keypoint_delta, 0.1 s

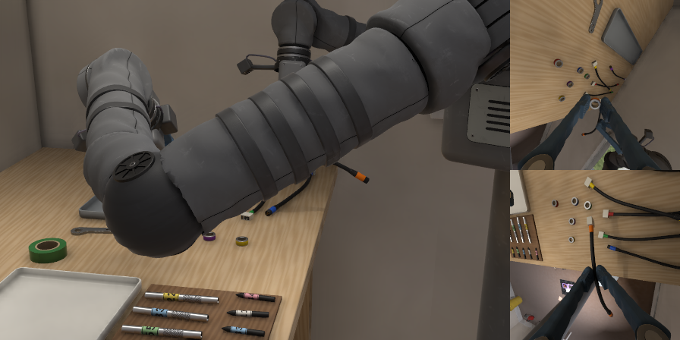R 56 383 1246, -9 93 -35, 6 36 93, 6. L -139 357 1103, 20 67 71, -15 -70 70, 20. Camera 1295, 0 32 95, 100 1 0

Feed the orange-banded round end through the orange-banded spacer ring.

R500500499489503512511497492 L531493483512468513508445547
